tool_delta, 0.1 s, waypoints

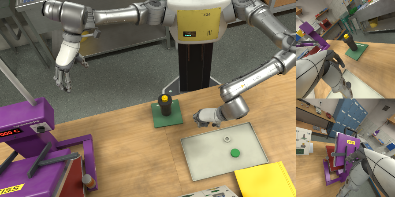R -363 817 654, 0 100 0, -54 0 -84, 104, tips 9 -10 133, 25 112 135, 7 113 135, -11 113 131. L 127 1185 622, -1 100 1, 96 1 -27, 32, tips 14 -17 124, 17 -84 124, 7 -47 80, -10 -44 71. Camera 1321, -10 83 55, 99 12 0

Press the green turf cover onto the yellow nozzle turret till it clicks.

R499500500 L470581539500499500499t500500500i500500500m500500500r500500500
